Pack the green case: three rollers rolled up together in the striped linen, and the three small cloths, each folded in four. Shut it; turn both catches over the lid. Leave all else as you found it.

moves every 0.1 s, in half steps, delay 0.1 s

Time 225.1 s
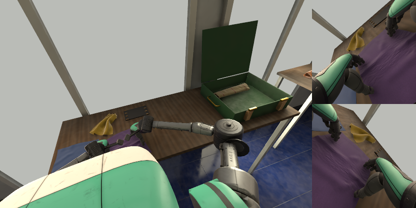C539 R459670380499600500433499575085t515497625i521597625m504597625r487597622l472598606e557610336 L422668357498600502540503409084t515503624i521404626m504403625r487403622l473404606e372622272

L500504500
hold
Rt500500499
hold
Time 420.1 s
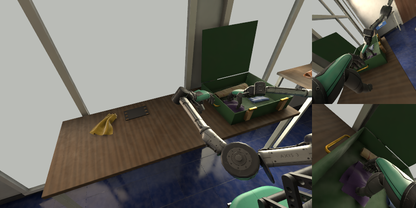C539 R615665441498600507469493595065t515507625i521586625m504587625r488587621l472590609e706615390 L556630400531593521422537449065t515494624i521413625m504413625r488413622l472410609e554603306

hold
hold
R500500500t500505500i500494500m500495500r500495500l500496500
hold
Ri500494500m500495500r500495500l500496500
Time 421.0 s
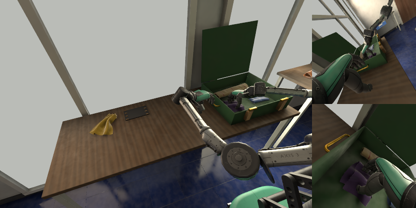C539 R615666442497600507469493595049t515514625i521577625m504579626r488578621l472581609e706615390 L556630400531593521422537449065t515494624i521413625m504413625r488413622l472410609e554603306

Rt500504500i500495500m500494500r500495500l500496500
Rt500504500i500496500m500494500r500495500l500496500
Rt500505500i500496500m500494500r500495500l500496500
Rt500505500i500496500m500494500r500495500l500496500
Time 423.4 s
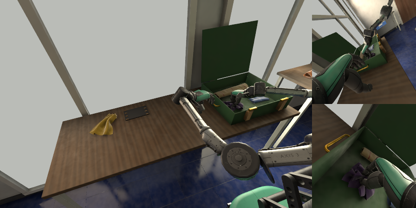C539 R615666442497600507469493595000t514536625i517552626m501550627r488547622l472549610e706615390 L556630400531593521422537449065t515494624i521413625m504413625r488413622l472410609e554603306

hold
hold
hold
hold
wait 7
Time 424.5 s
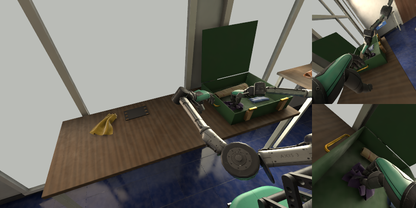C539 R615666442497600507469493595000t514537625i517553626m501550627r488547622l472549610e706615390 L556630400531593521422537449065t515494624i521413625m504413625r488413622l472410609e554603306

hold
hold
hold
hold
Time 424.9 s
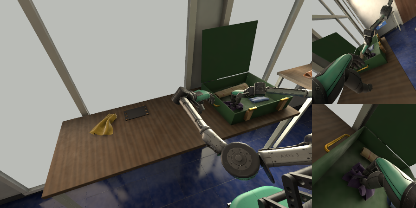C539 R615666442497600507469493595000t514537625i517553626m501550627r488547622l472549610e706615390 L556630400531593521422537449065t515494624i521413625m504413625r488413622l472410609e554603306

hold
hold
hold
hold
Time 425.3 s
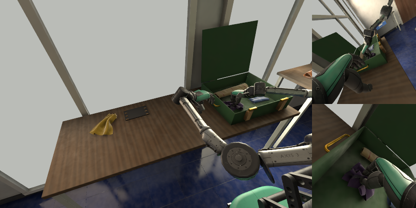C539 R615666442497600507469493595000t514537625i517553626m501550627r488547622l472549610e706615390 L556630400531593521422537449065t515494624i521413625m504413625r488413622l472410609e554603306

hold
hold
hold
hold
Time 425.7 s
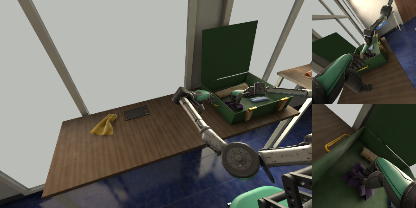C539 R615666442497600507469493595000t514537625i517553626m501550627r488547622l472549610e706615390 L556630400531593521422537449065t515494624i521413625m504413625r488413622l472410609e554603306

hold
hold
hold
hold
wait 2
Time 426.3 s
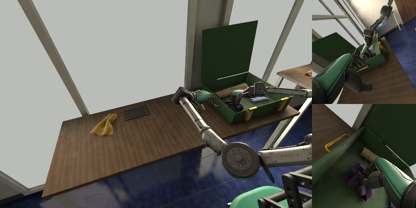C539 R615666442497600507469493595000t514537625i517553626m501550627r488547622l472549610e706615390 L556630400531593521422537449065t515494624i521413625m504413625r488413622l472410609e554603306

hold
hold
hold
hold
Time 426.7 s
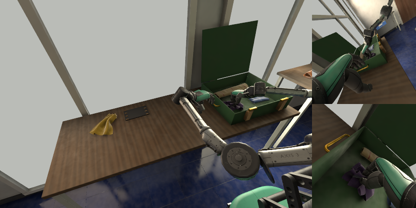C539 R615666442497600507469493595000t515537625i517553626m501550627r488547622l472549610e706615390 L556630400531593521422537449065t515494624i521413625m504413625r488413622l472410609e554603306

hold
R500490500
R499480502
R498468503
R500462504
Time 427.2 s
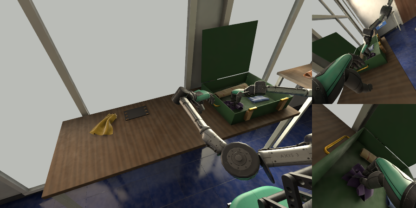C539 R615663442497600507469493595000t515537625i517553626m501550627r488547622l472549610e706615390 L556630400531593521422537449065t515494624i521413625m504413625r488413622l472410609e554603306

R501456503
R499456502
R498454503e499480513
R498454503
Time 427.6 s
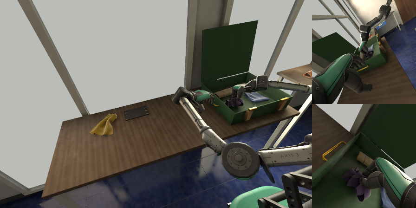C539 R614654443497600507469492595000t515537625i517553626m501549627r488547622l472549610e706612393 L556630400531593521422537449065t515494624i521413625m504413625r488413622l472410609e554603306

R501456503
R502456501
R501456498
R501456498
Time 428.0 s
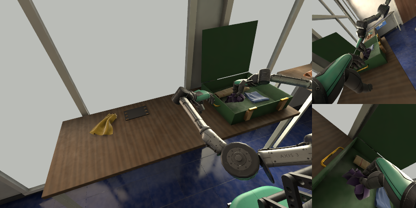C539 R614646443497600507469493595000t515538625i517553626m502549627r488547622l472549610e706609394 L556630400531593521422537449065t515494624i521413625m504413625r488413622l472410609e554603306

R503456499
R504456498
R504456498503498499500
R502454497
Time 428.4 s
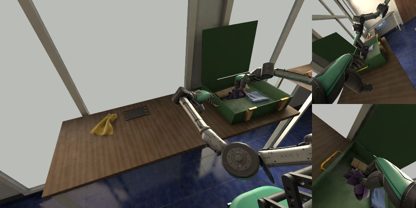C539 R615637443497600507469492595000t515538625i517553626m502549627r488547622l472549610e706607395 L556630400531593521422537449065t515494624i521413625m504413625r488413622l472410609e554603306

R503456495
R503456495
R504456498502500501500e501480510
R504454498e501478510
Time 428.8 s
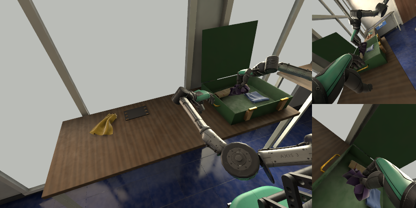C539 R615627442497600509468491594000t515538625i517553626m502549627r488547622l472549610e706603397 L556630400531593521422537449065t515494624i521413625m504413625r488413622l472410609e554603306

R505456496
R505454496502500501500
R506458494502498501500
R506458494
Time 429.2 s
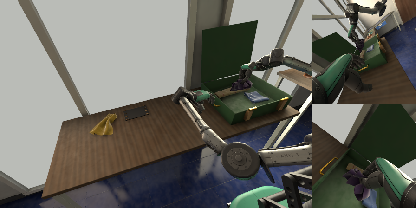C539 R616619441497599510468489594000t515538625i517553626m502549627r488547622l472549610e707600399 L556630400531593521422537449065t515494624i521413625m504413625r488413622l472410609e554603306

R506456494502496501500
R508456493502494501500
R511458493502494501500
R509456492502494501500
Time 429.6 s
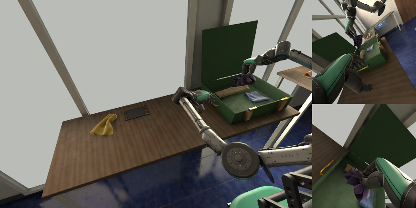C539 R618611440496599511465488593000t515538625i517553626m502549627r488547622l472549610e707598400 L556630400531593521422537449065t515494624i521413625m504413625r488413622l472410609e554603306

R509456492503494499500
R509458492503494499500
R511458493502494501500
R511456493502492501500e511480509
